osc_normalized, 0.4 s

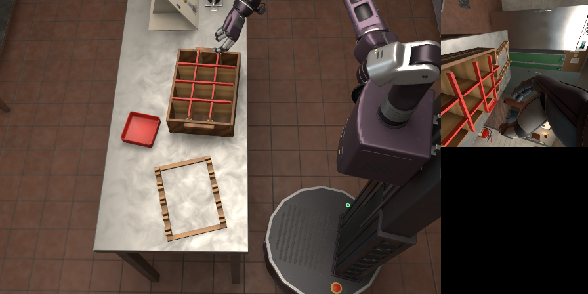R 530 -319 229, 71 21 -67, -24 97 5, 49, tips 12 8 104, 19 69 105, 5 70 105, -8 34 55, -19 34 49. Base. Camera 261 528 1370, 14 -40 -91, -97 -25 -4

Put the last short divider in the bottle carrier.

[-0.005, -0.005, 0.007, 0.000, 0.000, 0.000, -0.21, 0.000, 0.000, 0.000, 0.000, 0.000, 0.000, 0.000, 0.000, 0.000, 0.000, 0.000, 0.000, 0.006, -0.008, 0.010, 0.000, 0.000, 0.000]
